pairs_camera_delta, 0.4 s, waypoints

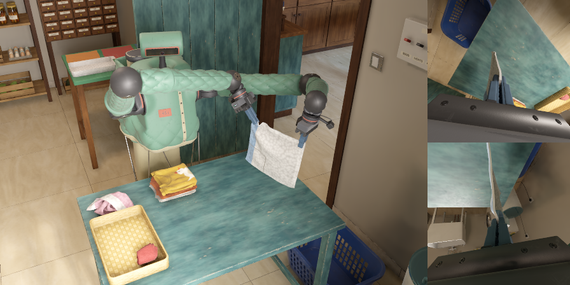R 184 -95 1887, 51 85 10, 64 -46 62, 3. L 367 8 1781, -15 81 57, -62 37 -69, 3. Base. Camera 1282, -1 -84 -54

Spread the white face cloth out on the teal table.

R: position x=+19 y=+22 z=+28 rotation rx=-3.1 ry=+1.3 rz=+0.4 grip=-1 | L: position x=+17 y=+3 z=+6 rotation rx=-2.3 ry=+5.4 rz=-4.6 grip=-3 | base forward=+0 left=+0 turn_left=+0.0
